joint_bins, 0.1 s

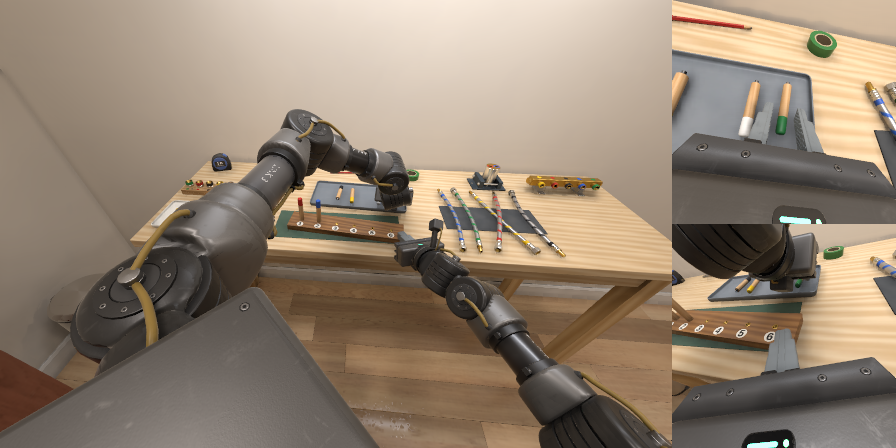R joints 60 -21 -80 48 -10 -14 -122, 593 354 33, 45 83 -33, 88 -47 0, 0. L joints 94 41 -123 75 -43 -41 -23, 732 505 26, 65 49 -58, 60 -80 0, 31. Torso joints 650. Camera 103 64 536, 49 58 -65, 76 -64 0

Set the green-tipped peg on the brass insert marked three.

128 128 128 128 128 128 128 0 128 128 128 127 129 128 128 71 128
